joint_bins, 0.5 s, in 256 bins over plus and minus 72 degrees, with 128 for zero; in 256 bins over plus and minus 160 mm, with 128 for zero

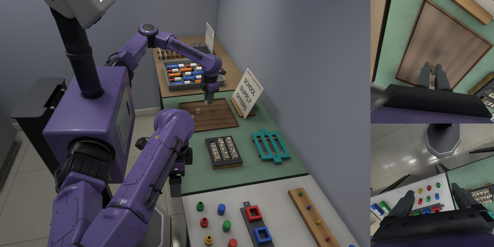R joints 146 67 63 142 86 111 -146, 298 -198 236, 0 0 -100, 0 100 0, 94. L joints 120 73 50 108 -58 -92 -94, 466 370 79, 0 1 -100, 45 -89 0, 17. Torso joints 754. Base. Camera 307 -588 819, 3 73 -69, 100 -3 1

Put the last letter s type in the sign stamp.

128 128 128 128 128 128 128 255 129 92 127 134 134 146 221 30 127 128 128 128
